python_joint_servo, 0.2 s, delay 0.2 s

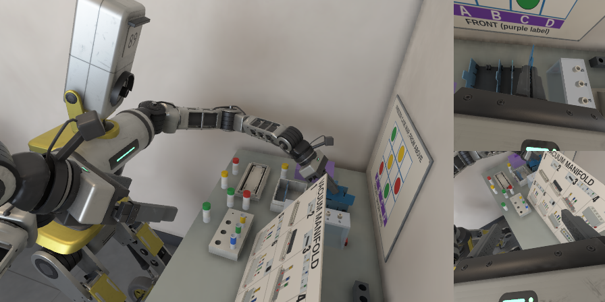R joints 73 71 -15 114 -54 92 -12, 334 -234 366, 35 72 -60, 92 -38 7, 110. L joints 72 49 -66 87 -127 53 32, 658 262 112, 77 -13 -63, -16 -99 0, 1. Torso joints 309. Base. Camera 561 -523 658, -27 82 -51, 94 33 3
right.servo_j([1.273, 1.244, -0.266, 1.993, -0.944, 1.600, -0.206])
right.gripper.move(0.110)
left.servo_j([1.250, 0.849, -1.156, 1.511, -2.216, 0.931, 0.550])
left.gripper.move(0.001)
torso.move(0.309)
base.move(0.000, 0.000, 0.000)

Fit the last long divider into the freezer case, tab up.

left.servo_j([1.236, 0.955, -1.114, 1.497, -1.785, 0.846, 0.009])
left.gripper.move(0.000)
